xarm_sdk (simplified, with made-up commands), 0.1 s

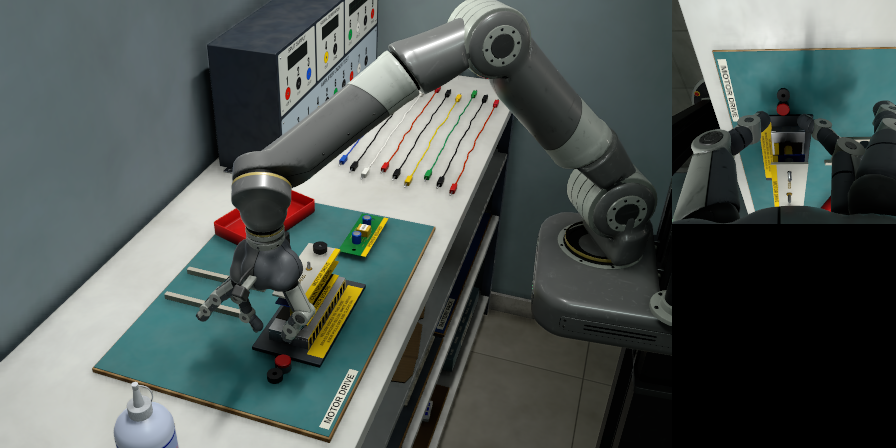R 583 295 136, 0 0 -100, 99 -16 0, 37, tips 0 -31 176, 30 117 163, 0 29 178, -30 118 162. Base. Camera 207 1214 992, 23 -80 -55, -96 -27 -1
arm.set_servo_cartesian([582.7, 295.3, 136.1, 179.8, 0.2, 80.6])
arm.set_gripper_position(204)
arm.move_thumb(0.0, -31.1, 175.9)
arm.move_index(30.3, 116.7, 163.2)
arm.move_middle(0.0, 28.8, 178.1)
arm.move_ring(-30.3, 118.1, 162.5)
base.move(0.0, 0.0, 0.0)

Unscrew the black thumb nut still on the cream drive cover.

arm.set_servo_cartesian([581.2, 277.0, 174.9, 179.8, 0.2, 63.1])
arm.set_gripper_position(206)
arm.move_thumb(0.0, -31.3, 175.8)
arm.move_index(30.3, 123.3, 157.3)
arm.move_middle(0.0, 29.0, 178.1)
arm.move_ring(-30.3, 123.4, 157.4)
